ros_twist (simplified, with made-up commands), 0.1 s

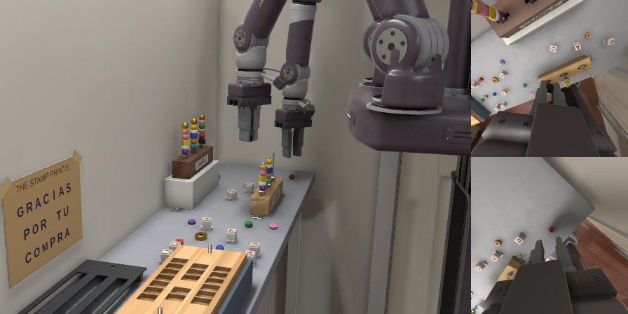R 292 -321 81, -1 1 -100, -73 -68 0, 26. L 377 -58 174, 0 0 -100, -65 -76 0, 13. Base. Camera 183 1201 424, 17 -96 -23, -98 -18 2

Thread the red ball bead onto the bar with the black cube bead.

right_twist: {linear: {x: 0.001, y: -0.015, z: -0.050}, angular: {x: 0.00, y: 0.00, z: 0.00}}
right_gripper: {position: 0.026}
left_twist: {linear: {x: -0.111, y: -0.203, z: -0.005}, angular: {x: 0.00, y: 0.00, z: -0.26}}
left_gripper: {position: 0.009}
cmd_vel: {linear: {x: 0.000, y: 0.000}, angular: {z: 0.00}}
